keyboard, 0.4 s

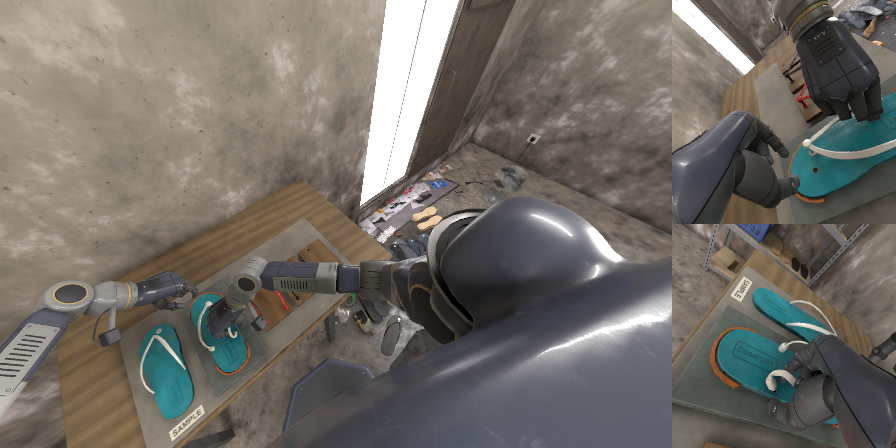R -295 699 153, -4 100 -2, -85 -4 -52, 12, tips 15 27 124, 15 66 125, 6 44 74, -10 40 66, -22 39 59. L -421 637 215, 4 100 3, -73 5 -69, 12, tips 15 -27 124, 15 -66 125, 6 -43 74, -10 -40 66, -21 -39 60. Base. Camera 1576, 0 79 61, 100 0 0

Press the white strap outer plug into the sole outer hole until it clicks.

R> r2 s1 L> x1
